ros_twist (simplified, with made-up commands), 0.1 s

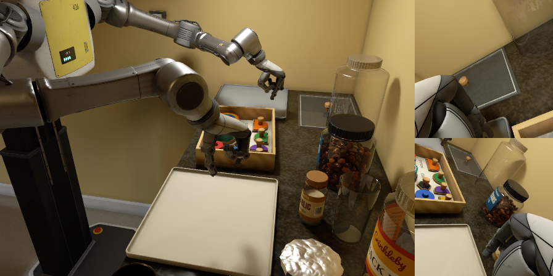R 677 -328 163, 0 0 -100, 71 71 0, 33, tips 13 17 134, 16 85 135, 7 47 80, -11 43 71. L 746 274 97, -1 0 -100, -96 -28 1, 0, tips 22 -48 87, 19 -52 135, 6 -47 81, -10 -44 72. Base. Camera 783 -948 573, -20 85 -48, 97 22 -1

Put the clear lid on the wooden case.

right_twist: {linear: {x: 0.000, y: 0.003, z: 0.001}, angular: {x: 0.00, y: 0.00, z: 0.00}}
right_gripper: {position: 0.033}
right_thumb: {thumb_x: 0.000, thumb_y: 0.000, thumb_z: 0.000}
right_index: {index_x: 0.000, index_y: 0.000, index_z: 0.000}
right_middle: {middle_x: 0.000, middle_y: 0.000, middle_z: 0.000}
right_ring: {ring_x: 0.000, ring_y: 0.000, ring_z: 0.000}
left_twist: {linear: {x: 0.138, y: 0.188, z: 0.001}, angular: {x: -0.04, y: -0.01, z: -0.03}}
left_gripper: {position: 0.000}
left_thumb: {thumb_x: 0.000, thumb_y: 0.000, thumb_z: 0.000}
left_index: {index_x: 0.000, index_y: 0.000, index_z: 0.000}
left_middle: {middle_x: 0.000, middle_y: 0.000, middle_z: 0.000}
left_ring: {ring_x: 0.000, ring_y: 0.000, ring_z: 0.000}
cmd_vel: {linear: {x: 0.000, y: 0.000}, angular: {z: 0.00}}
